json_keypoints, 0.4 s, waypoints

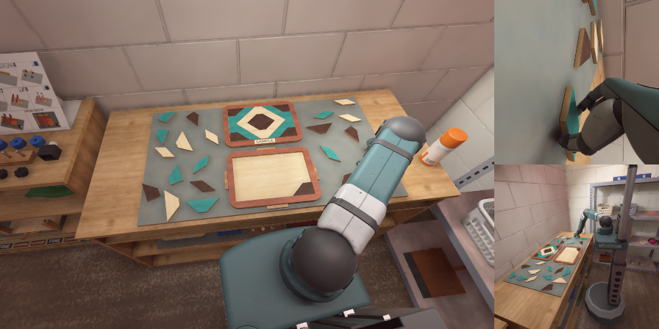R 481 -574 27, -15 -58 -80, 97 -23 -2, 22, tips 15 22 124, 15 73 125, 6 44 67. Base. Head -13 57. Camera 8 158 906, 53 -12 -84, -22 -98 0
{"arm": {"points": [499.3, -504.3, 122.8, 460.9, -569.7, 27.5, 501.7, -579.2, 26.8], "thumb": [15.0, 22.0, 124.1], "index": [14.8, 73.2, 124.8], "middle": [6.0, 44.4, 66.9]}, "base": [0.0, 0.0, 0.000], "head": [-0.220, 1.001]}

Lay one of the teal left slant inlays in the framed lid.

{"arm": {"points": [494.0, -486.0, 123.2, 467.9, -571.3, 41.8, 494.7, -574.8, 41.3], "thumb": [14.6, 25.9, 123.4], "index": [15.3, 69.1, 124.2], "middle": [6.1, 44.4, 67.0]}}
